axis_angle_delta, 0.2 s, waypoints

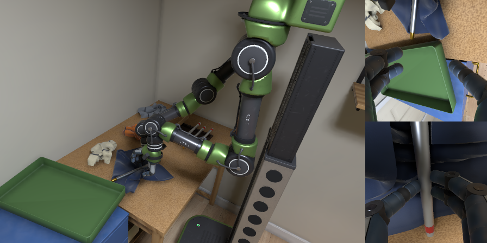R 489 81 27, 20 -10 -97, 88 -42 22, 10, tips 0 -15 145, 12 13 146, -12 12 147. L 419 249 193, 48 -7 -88, -82 33 -47, 59, tips 0 39 145, 12 -38 147, -12 -38 147. Base. Camera 36 956 939, 25 -81 -52, -92 -37 13

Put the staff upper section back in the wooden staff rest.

right position: -0.1 -0.3 0.4; gripper: 0.0; thumb: 0.0 1.7 -0.7; index: 0.0 -1.2 -0.5; middle: 0.0 -1.4 -0.5
left position: 0.0 0.0 0.0; gripper: 6.0; index: 0.0 -0.1 0.0; middle: 0.0 0.0 0.0
base: 0.0 0.0 0.0
